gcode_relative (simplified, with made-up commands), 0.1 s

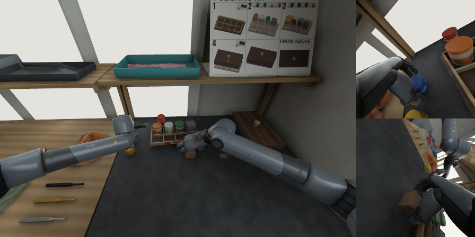R 559 -33 40, 38 8 -92, -11 99 4, 66, tips 17 5 124, 27 88 125, 6 89 124, -13 40 67. L 643 278 39, 9 4 -99, -90 -43 -10, 64, tips 16 -6 124, 27 -87 125, 6 -87 125, -13 -40 67. Base. Head 3 38. Camera 136 4 565, 79 4 -62, 5 -100 0

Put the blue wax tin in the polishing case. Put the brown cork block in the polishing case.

T1 G91 G1 X0.0 Y0.0 Z0.0 A0.0 B0.0 C0.0 S57.2
T1 M100 (thumb) 0.0 1.0 0.0
T1 M100 (index) 0.0 -1.0 0.0
T1 M100 (middle) 0.0 -1.0 0.0
T2 G91 G1 X0.0 Y0.0 Z0.0 A0.0 B0.0 C0.0 S56.2
T2 M100 (thumb) 0.0 -1.0 0.0
T2 M100 (index) 0.0 1.0 0.0
T2 M100 (middle) 0.0 1.0 0.0
